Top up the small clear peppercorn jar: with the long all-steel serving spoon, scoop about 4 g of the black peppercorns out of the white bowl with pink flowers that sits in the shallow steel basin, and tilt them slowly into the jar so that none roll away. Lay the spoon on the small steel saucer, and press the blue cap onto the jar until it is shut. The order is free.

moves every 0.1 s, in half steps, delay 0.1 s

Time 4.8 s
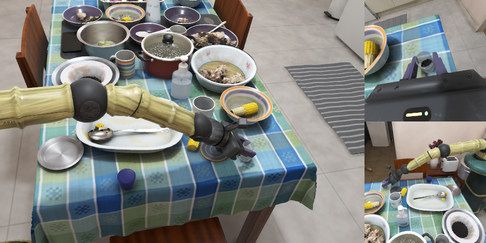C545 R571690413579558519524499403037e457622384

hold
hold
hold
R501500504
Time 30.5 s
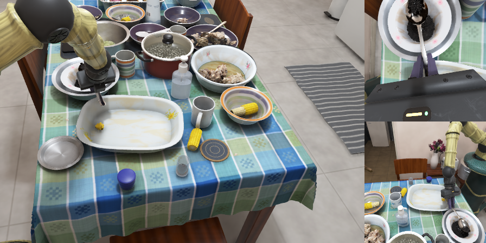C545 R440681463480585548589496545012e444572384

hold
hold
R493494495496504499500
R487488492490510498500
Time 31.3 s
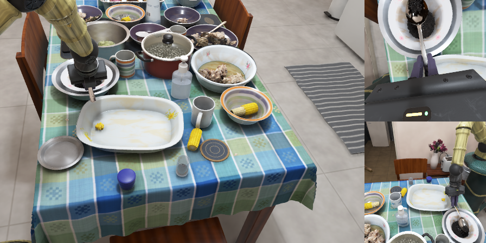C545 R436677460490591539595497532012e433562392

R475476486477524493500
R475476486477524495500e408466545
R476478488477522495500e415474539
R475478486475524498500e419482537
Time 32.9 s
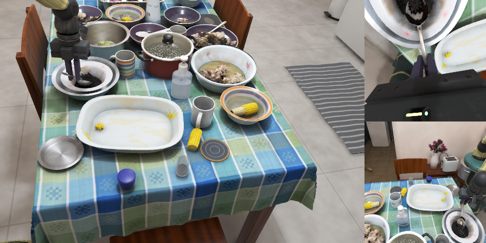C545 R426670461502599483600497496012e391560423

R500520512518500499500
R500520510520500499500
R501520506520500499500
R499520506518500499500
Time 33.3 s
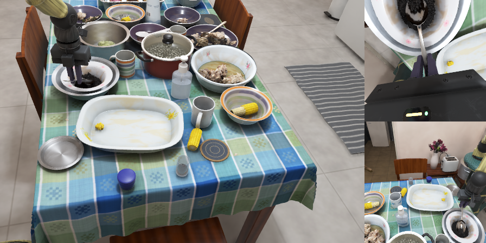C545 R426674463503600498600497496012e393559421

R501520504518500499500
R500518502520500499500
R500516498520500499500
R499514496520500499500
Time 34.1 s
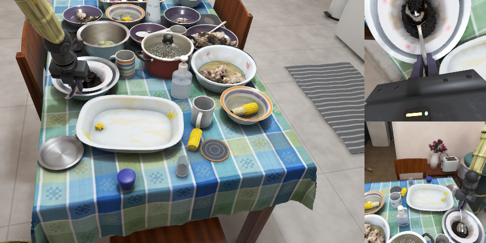C545 R426682463505595529600496495012e407557413

R501500492528500500500
R500490488530500499500
R498486486526500500500
R498486490518500499500
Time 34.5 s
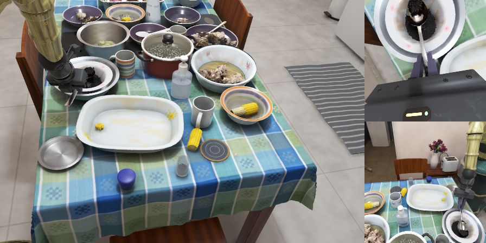C545 R426682462506587549600496494012e424560401

R499490496510500500500
hold
hold
hold
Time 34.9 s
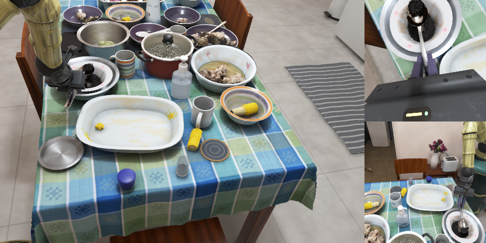C545 R425680461506584555600497494012e430561395

hold
hold
R505496491502500498500
R513492480504502497500
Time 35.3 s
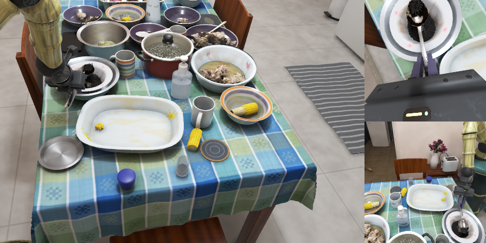C545 R426680461506584555600497494012e430562395

R527488463506504499500e520492460
R538484447508506499500e528492443
R548482434510508496500e535492426
R553482427508510497500e535494416
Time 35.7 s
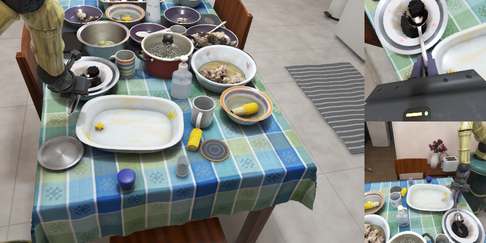C545 R432678451509581558599495491012e434560386

R557486422504510497500e529494413
R559490422502510500500e521494414
R559494422500510500500e518496418
R558496418498510500500
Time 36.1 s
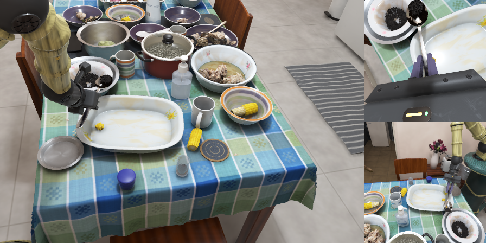C545 R444675434515579559598494483012e441558368

R556496420498510500500
R556496420498510500500
R558494420496510501500
R560492420496510501500
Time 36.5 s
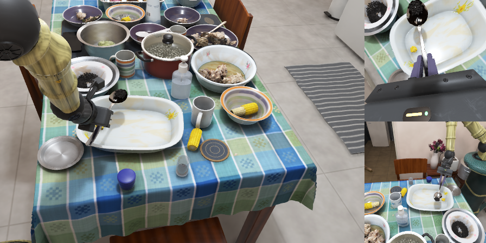C545 R457674416519581556597494476012e443558349

R559490422494510501500
R558488420492512503500
R556486420492510503500
R558484420490510504500
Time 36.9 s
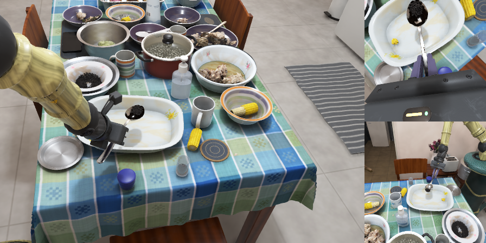C545 R470672398521584550595495468012e440557334

R558484420490510504500
R557484422490510504500
R555486425488510504500
R553490427486510504500e492498485
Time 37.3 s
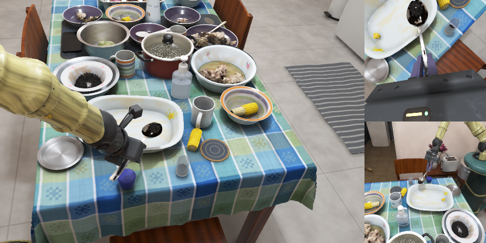C545 R482669381522588542592495462012e436555324

R550492433483510507500e497500496
R547494436481510509500e502498512
R542494445483508507500
R534496456485506506500
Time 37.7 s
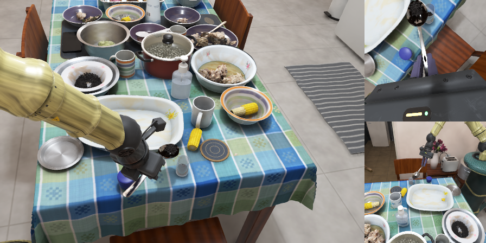C545 R493668366519594528590495456012e436555323

R523496468489504506500
R515498481492502503500
R507498491
R502498498
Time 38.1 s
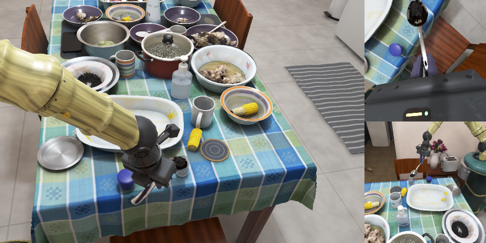C545 R498667359517597520589494454012e437555326

hold
R500500500500500500500
hold
R500496502498498502500
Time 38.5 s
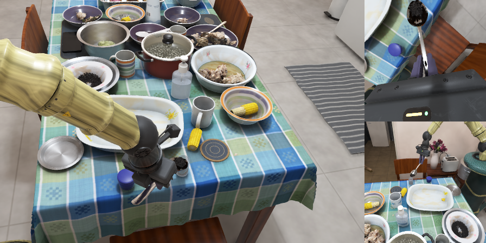C545 R498667359516597520589494454012e437555326

R505494505492498503500
R510490511487496506500
R513484516483496509500
R514480514483496511500
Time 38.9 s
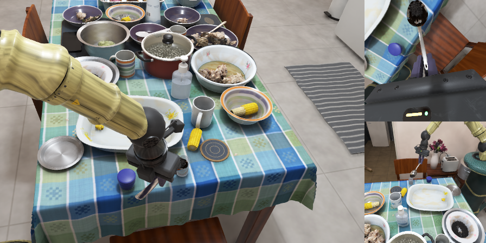C545 R500666361512598513590495456012e438555331

R514480512483494509500
R512482510483494509500
R510482511485496506500
R507484509487496506500
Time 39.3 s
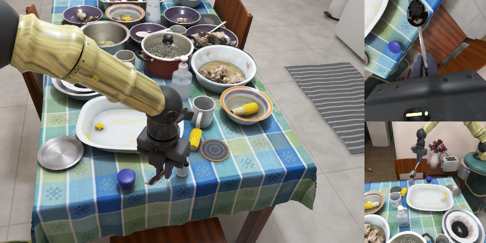C545 R503661363505600500592496460012e441556340

R505488507488496504500
R505490507490498504500
R507488509490498504500
R507488509490498504500
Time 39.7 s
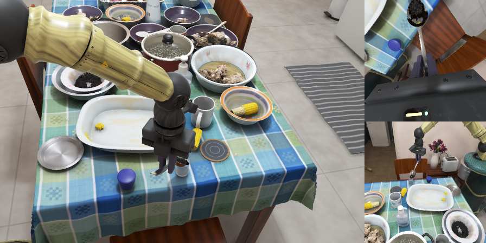C545 R504659365501600492593496462012e442557346

R505490507490498504500
R505490507492498503500
R505490507492496503500
R505492507492496503500
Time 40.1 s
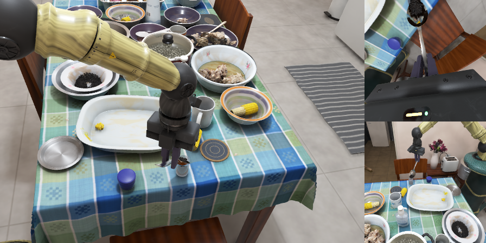C545 R506656367499599485593496464012e443559351

R505492507492498503500e510512511
R505492507492498503500
R505492507492498503500
R503492508490498504500
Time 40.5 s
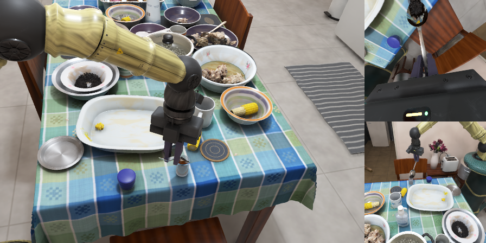C545 R507655368497598479594496466012e445561354

R504492510490498504500
R505492509492498501500
R505492507492498501500
R505492507492498503500
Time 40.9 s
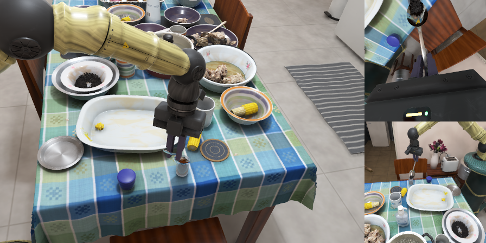C545 R508653370495596472595496468012e446563358

R505492509492496503500
R506492511490496504500
R504492510490498504500
R504492510490498504500
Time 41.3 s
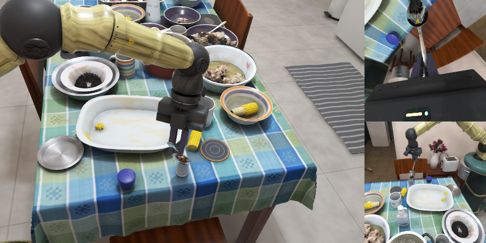C545 R509651372493594465595496470012e447566363

R505492509490498504500
R506492511490498502500
R506494513490496502500
R506494513488496504500
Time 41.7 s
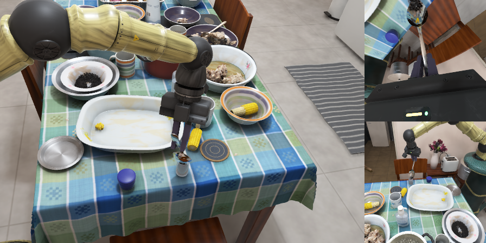C545 R511650375492591458596496472012e449570368

R506492511488498504500
R504494512490498504500
R504494510494498501500
R501496506496498501500
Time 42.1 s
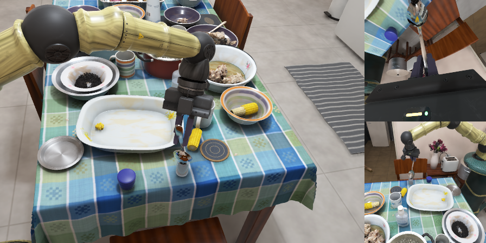C545 R512649378490587451597497474012e450575373

hold
hold
hold
hold
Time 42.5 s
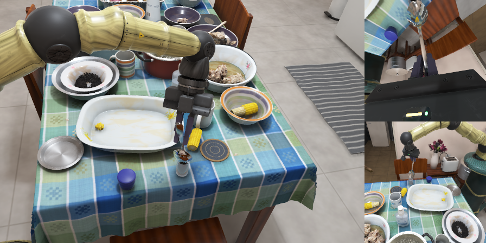C545 R512648378490586450597496475012e450576375

R500498498
R499494496
R495488495504500499500
R487482492508500499500
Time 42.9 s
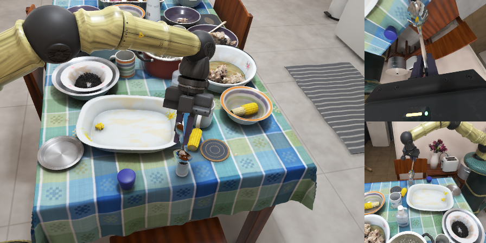C545 R512648378490586450597497475012e450576374

R478480489512498496500
R467484493517494495500
R453492499524490496500
R438504506526486496500e455426446
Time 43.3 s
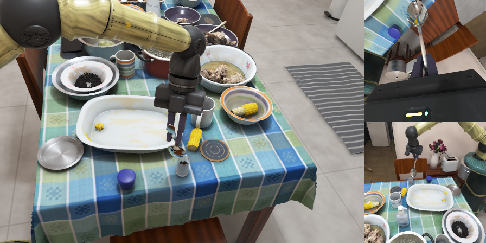C545 R506645376494591460598497478012e445565368

R431514513528484496500
R428518517530482495500
R428520517532482495500
R426524518532482497500
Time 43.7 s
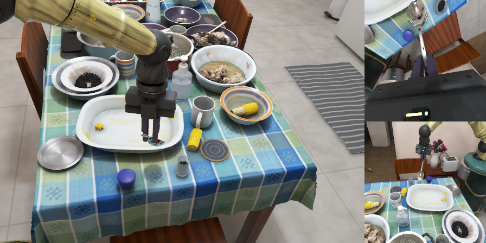C545 R491649379502598480599496490012e435550358

R428526517530480499500
R430528519531480501500e480482448
R430528519531482501500e489492445
R430532519531482503500
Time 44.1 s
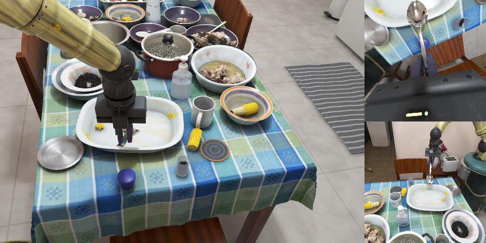C545 R475655383504600504600496504012e428543348

R430532519531480503500
R428534521531480505500
R428534521531480507500
R430536521531480507500
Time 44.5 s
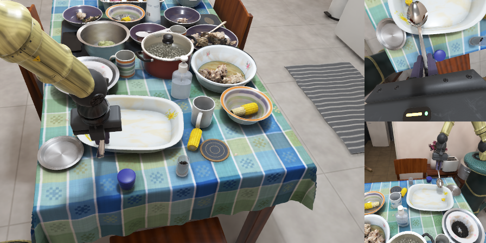C545 R459662388499596527598496518012e428544336

R430538521530480508500
R433540523528480510500
R433544523528480510500
R435546522528480510500
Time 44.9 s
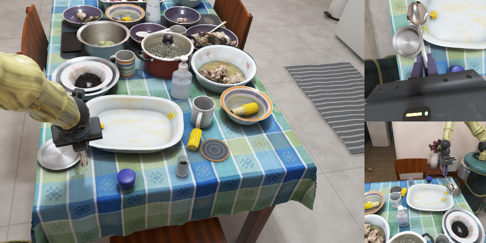C545 R444671393487588546594497533012e436555322

R437548522526478510500
R442546519522480509500
R452540518515482508500
R466528513511488506500
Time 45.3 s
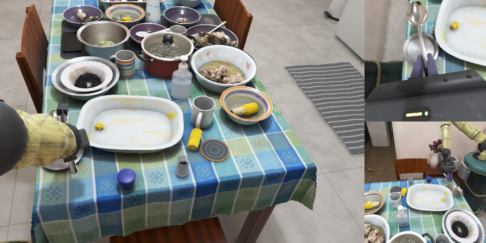C545 R430682398473577558589496546012e446576313

R479516507509492505500
R490506502
hold
hold
